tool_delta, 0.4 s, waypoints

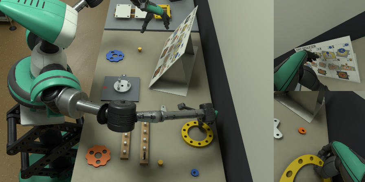R 286 1034 801, -1 100 -1, 37 1 93, 19, tips 15 31 124, 20 65 125, 4 65 125, -13 59 121, -28 61 109. L 82 749 1125, 0 100 0, -95 0 -30, 96, tips 15 12 123, 21 -106 124, 4 -106 125, -13 -107 122, -28 -104 102. Base. Camera 1051, 0 72 70, 100 0 0

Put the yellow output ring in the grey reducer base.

R500501487500500500485t504531487i500481493m500491496r500496499l500500500 L500500500 B500500500
